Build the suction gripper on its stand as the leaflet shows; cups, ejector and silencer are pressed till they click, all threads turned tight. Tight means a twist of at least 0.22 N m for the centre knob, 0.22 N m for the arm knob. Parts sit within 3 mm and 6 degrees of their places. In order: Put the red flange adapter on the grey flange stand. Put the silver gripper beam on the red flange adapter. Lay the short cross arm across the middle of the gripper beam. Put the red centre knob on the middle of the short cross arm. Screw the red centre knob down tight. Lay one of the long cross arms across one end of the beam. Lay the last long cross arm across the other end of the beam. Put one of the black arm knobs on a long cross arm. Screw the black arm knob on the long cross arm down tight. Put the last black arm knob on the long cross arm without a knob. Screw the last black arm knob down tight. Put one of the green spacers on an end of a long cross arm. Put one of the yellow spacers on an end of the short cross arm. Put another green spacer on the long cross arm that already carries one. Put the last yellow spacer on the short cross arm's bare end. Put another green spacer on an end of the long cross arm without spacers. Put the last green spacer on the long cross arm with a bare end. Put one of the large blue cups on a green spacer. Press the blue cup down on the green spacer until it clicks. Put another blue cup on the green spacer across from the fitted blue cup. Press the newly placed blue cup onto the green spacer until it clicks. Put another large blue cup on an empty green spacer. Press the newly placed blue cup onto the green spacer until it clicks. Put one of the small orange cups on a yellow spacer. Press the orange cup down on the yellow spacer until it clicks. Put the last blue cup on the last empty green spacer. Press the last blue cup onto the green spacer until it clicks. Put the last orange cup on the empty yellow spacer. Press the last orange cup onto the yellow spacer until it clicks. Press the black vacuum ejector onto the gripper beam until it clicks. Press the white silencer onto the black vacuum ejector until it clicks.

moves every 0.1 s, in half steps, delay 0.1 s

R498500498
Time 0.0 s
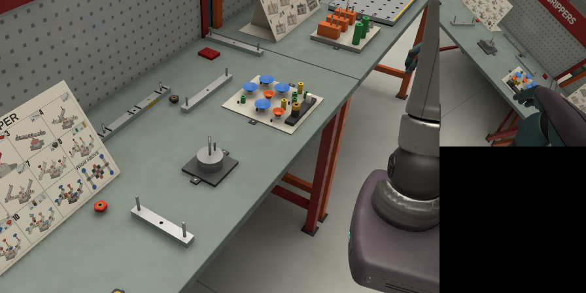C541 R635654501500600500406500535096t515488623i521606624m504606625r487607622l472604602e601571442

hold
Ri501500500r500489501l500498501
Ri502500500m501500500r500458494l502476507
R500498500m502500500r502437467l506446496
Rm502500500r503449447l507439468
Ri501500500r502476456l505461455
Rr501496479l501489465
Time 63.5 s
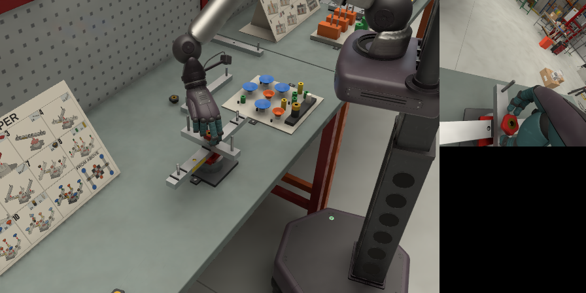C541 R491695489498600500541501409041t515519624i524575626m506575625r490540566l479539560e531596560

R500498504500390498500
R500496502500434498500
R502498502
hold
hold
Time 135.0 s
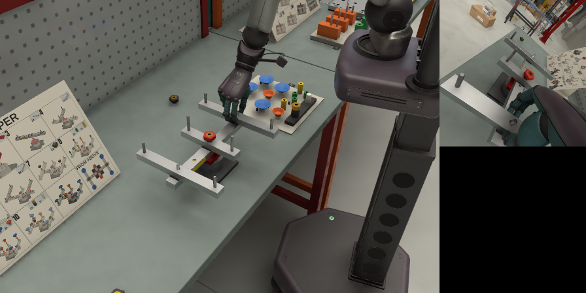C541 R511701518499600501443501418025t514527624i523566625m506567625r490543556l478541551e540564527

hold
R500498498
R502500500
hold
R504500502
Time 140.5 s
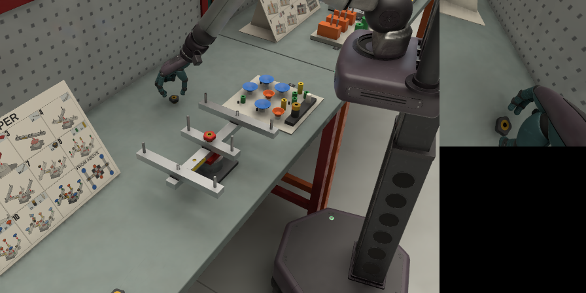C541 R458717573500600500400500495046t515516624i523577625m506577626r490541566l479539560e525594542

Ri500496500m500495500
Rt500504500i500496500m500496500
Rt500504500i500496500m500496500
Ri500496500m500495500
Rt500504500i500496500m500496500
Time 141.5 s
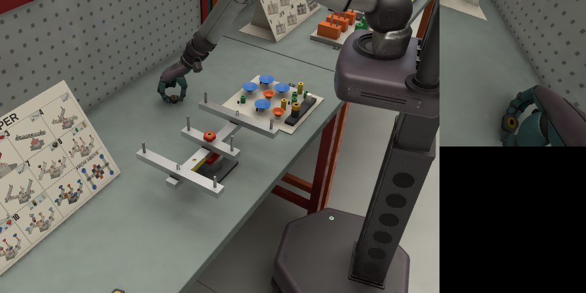C541 R458722572500600500400500495029t515524625i523568625m506568625r490541566l479539559e524598543

Rt501515496i499493498r500500497
Rt501515496i499492498m500491497r500500497l501501498
Rt501516496l501500498
Rr500500497l500500498
Rt501517496r500500497l500500498
Rl500500498
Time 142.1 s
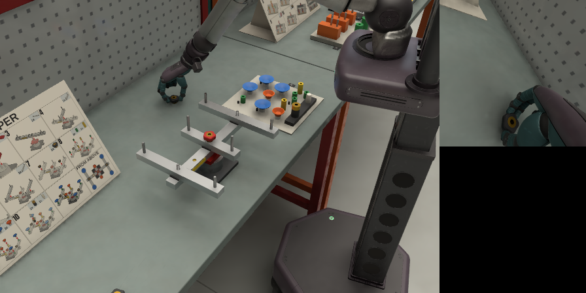C541 R458722572500600500400500495027t515525624i523567625m506567625r490541561l479539555e524598543

Rt501518495m499491497r500501497l500501498
R502494500i499492498m499490497l500501498
R502466500t501519495
R502432500i499491498r499501499l500501499
R502402500m500490496
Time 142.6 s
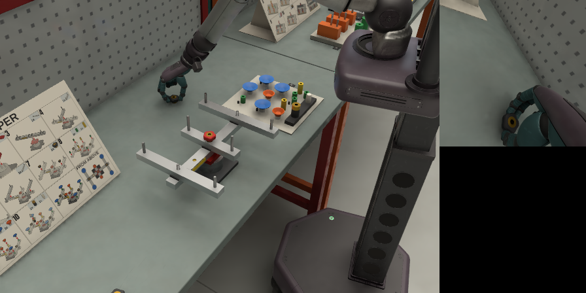C541 R458721572500600500400500495026t515526624i523567625m506567625r490541557l479541552e524598543

R504394500t502520495r499501499l500501499
R504420500t502520494m500489496r500501499
R504452500i499490497
Rt502521494
hold
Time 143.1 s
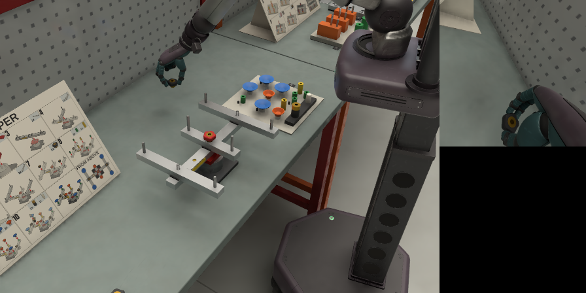C541 R458705572500600501400500496026t515526624i524567625m506567625r490543556l478542551e528585540

hold
hold
B500501500
B498507500
B493517500
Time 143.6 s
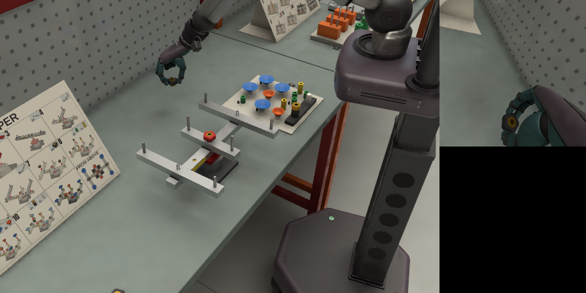C541 R458704572500600500400500495026t515526624i524567625m506567625r490543556l478542551e528585539

B488530500
B484541500
B481550500
B479556500
B478558499
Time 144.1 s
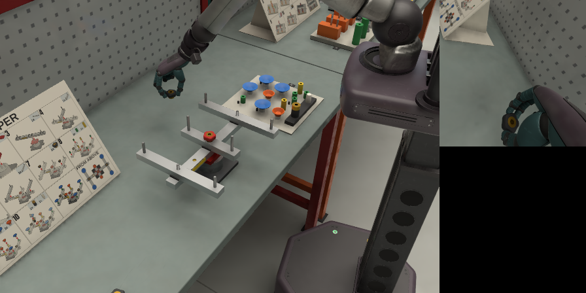C541 R459704554500600500400500495026t515526624i524567625m506567625r490543556l478542551e528584521

B478558499
B479555500
B482550500
B485541500
B488531500
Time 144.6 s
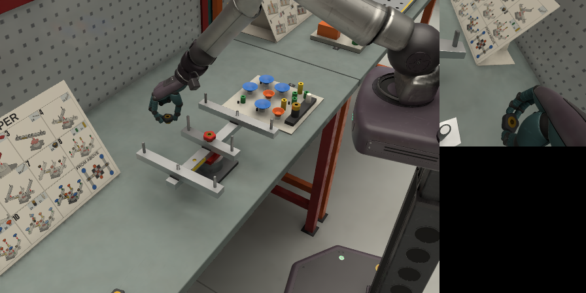C541 R458704519500600501400500496026t515526624i524567625m506567625r490543556l478542551e528585488

B492519500
hold
hold
hold
hold
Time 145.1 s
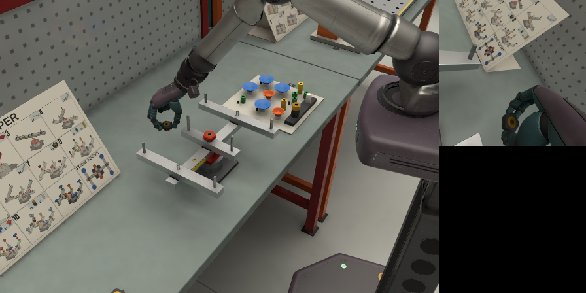C541 R459704513500600500400500496026t515526624i524567625m506567625r490543556l478542551e528585479

hold
hold
hold
hold
R504462500
R504426494
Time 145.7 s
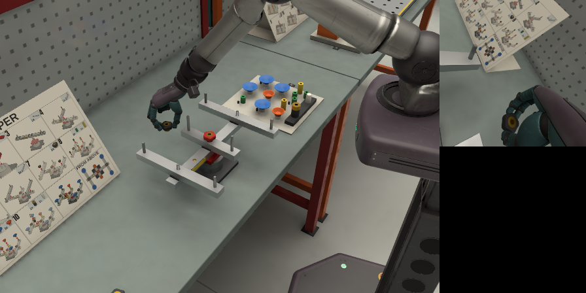C541 R459704512500600500400500496026t515526624i524567625m506567625r490543556l478542551e528585479

R508396475500496500500
R516392449500492500500
R523404418500488500500
R528424396500484500500
R534446378498482500500
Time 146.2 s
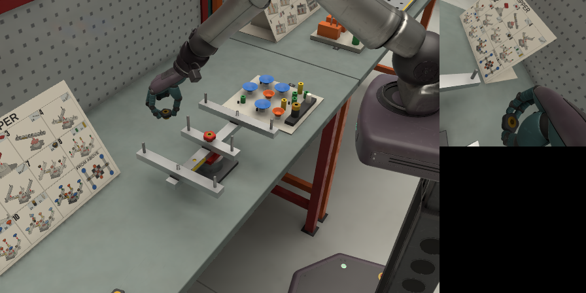C541 R460687505500600501400500492026t515526624i524567625m506567625r490543556l478542551e535572472

R536464368498482500500
R537480364498480500500
R537494362500480500500
R537512364500480500500
R534528372500482500500
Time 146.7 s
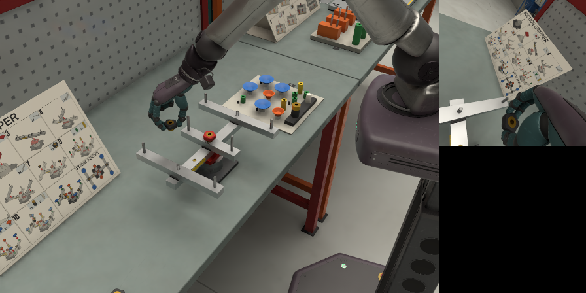C541 R465680483499600500402499481026t515526624i524567625m506567625r490543556l478542551e543562462

R528550402498486500500
R519560435498490500500
R513550467
R507530487
hold
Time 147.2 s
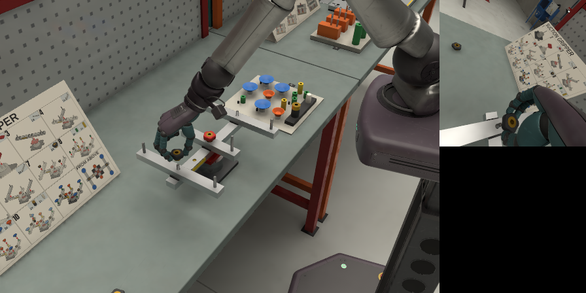C541 R470688462500600500404500471026t515526624i524567625m506567625r490543556l478542551e541563456

hold
R502498500500500500500
R502498500
hold
hold
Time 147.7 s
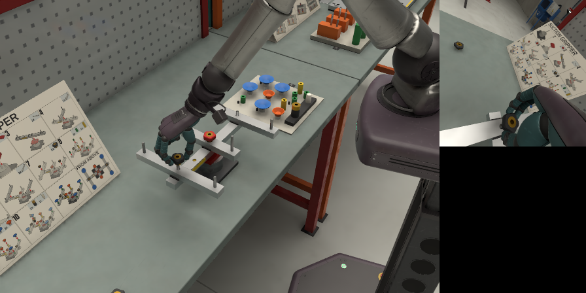C541 R471691461500600500404500471026t515526624i524567625m506567625r490543556l478542551e540564456

R502504502
R502510502t503521494i498490497
R502516502
R502516502
R504512500502500500500
hold
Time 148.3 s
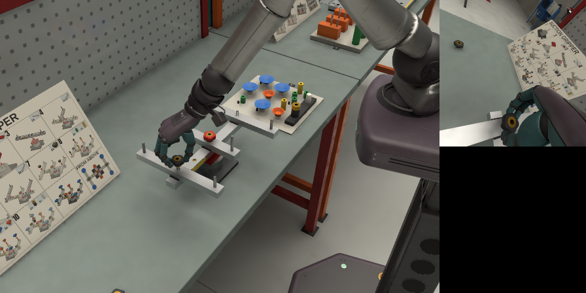C541 R471692461500600500404500471026t516526624i523567625m506567625r490543556l478542551e539566456

R504502500
hold
hold
hold
R502504502
R502510502
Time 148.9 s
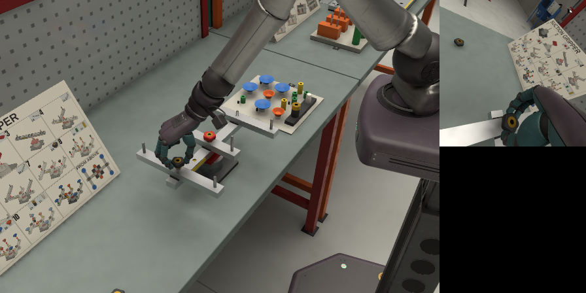C541 R471694461500600501404500471026t516526624i523567625m506567625r490543556l478542551e539567455

hold
R504506500500506500500e495508486
R504502500500540500500e505508434
R502502500500580500500
R502500500500614500500
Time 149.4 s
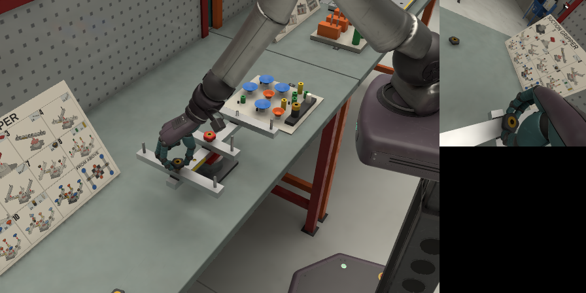C541 R471695461500600500402500481026t516526624i523567625m506567625r490543556l478542551e538568452

R502500500500634500500
R504500500500642500500
R502500498500646502500e533566354
R502500498502648502500
R502500498502650502500
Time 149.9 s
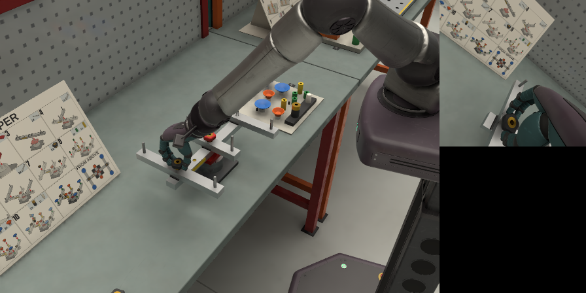C541 R470695461501600499423501564026t515525624i523566625m506566625r490543556l478542551e544574424

R502500498502650502500
R502500498502648500500e459584489
R502500498500648500500
R500502498500648500500
R500502500500648500500
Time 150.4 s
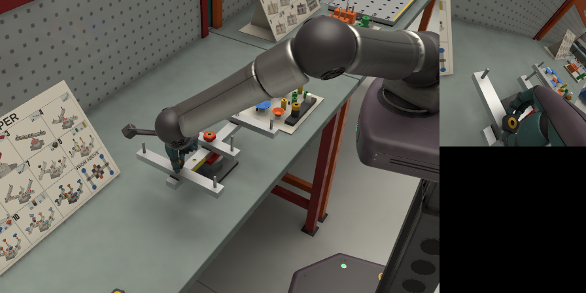C541 R470695461499600500513500599026t513525624i523566625m505566625r490543556l478542551e540589415

R502502500500646498500t504519495i499493499m501491497
R502500500498612498500t502508499i499497500m500496499
R502500500498568498500t501499500i500501500m499500500
Rt501497500i500502499m499502500
Rt501495500i500504500m500504500
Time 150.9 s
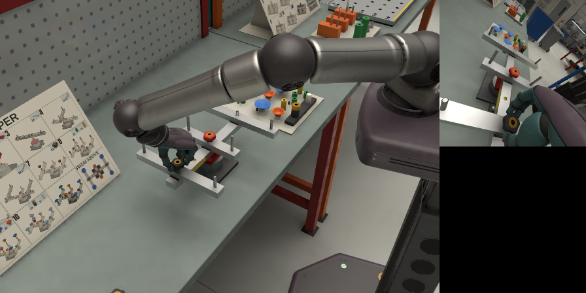C541 R470695461500600501578500562029t512524624i523568625m505569626r490543556l478542551e528603427

Rt502493500i500507500m501506500r500500503l500499503
Rt501495500i500508500m501506499r500499504
Rt501498500i500504500m501503500r500498507l501498506
R502498502500498500500t501500500l500499503
R502498500500464500500r500500504
